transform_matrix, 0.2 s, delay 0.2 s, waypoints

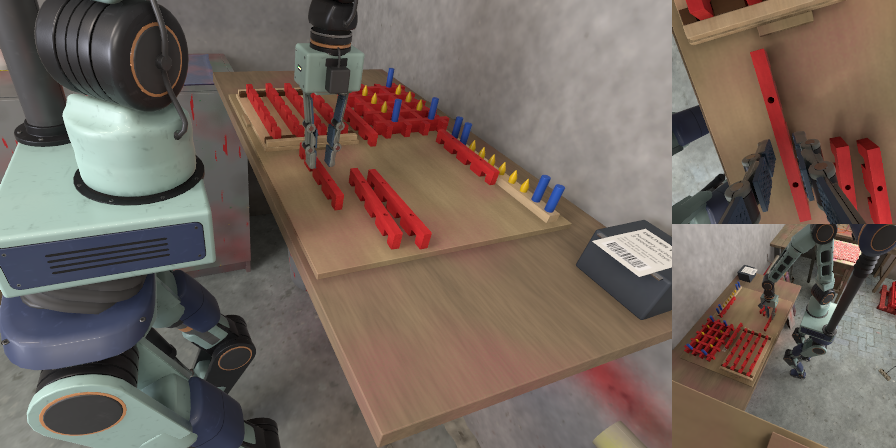R 317 119 927, 0 0 -100, 100 0 0, 24. Base. Camera 64 -506 1273, 35 73 -59, 93 -36 10
matrix: -0.003 1.000 -0.003 0.317 1.000 0.003 -0.003 0.119 -0.003 -0.003 -1.000 0.927; gripper: 0.024
base: 0.000 0.000 0.000

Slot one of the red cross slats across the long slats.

matrix: -0.012 1.000 0.002 0.318 1.000 0.012 -0.003 0.119 -0.003 0.002 -1.000 0.916
